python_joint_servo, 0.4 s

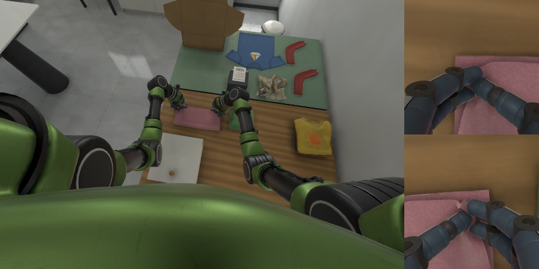R joints -15 14 76 40 -76 98, 563 -19 26, 11 3 -99, 0 -100 -3, 0, tips 0 -9 145, 12 4 146, -12 4 146. L joints 9 13 78 40 -94 78, 562 221 26, 10 -1 -99, -5 -100 0, 0, tips 0 9 143, 12 2 145, -12 -3 146. Torso joints 672. Base. Camera 90 9 871, 35 5 -93, 15 -99 0
right.servo_j([-0.267, 0.252, 1.334, 0.690, -1.322, 1.716])
right.gripper.move(0.000)
right.move_thumb(0.000, -0.009, 0.145)
right.move_index(0.012, 0.004, 0.146)
right.move_middle(-0.012, 0.004, 0.146)
left.servo_j([0.154, 0.230, 1.370, 0.704, -1.643, 1.367])
left.gripper.move(0.000)
left.move_thumb(0.000, 0.009, 0.143)
left.move_index(0.012, 0.002, 0.145)
left.move_middle(-0.012, -0.003, 0.146)
torso.move(0.672)
base.move(0.000, 0.000, 0.000)

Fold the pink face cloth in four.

right.servo_j([-0.267, 0.260, 1.319, 0.690, -1.318, 1.718])
right.move_thumb(0.000, 0.021, 0.126)
right.move_index(0.012, -0.021, 0.132)
right.move_middle(-0.012, -0.020, 0.132)
left.servo_j([0.156, 0.236, 1.356, 0.706, -1.639, 1.369])
left.move_thumb(0.000, -0.017, 0.128)
left.move_index(0.012, 0.022, 0.132)
left.move_middle(-0.012, 0.020, 0.132)
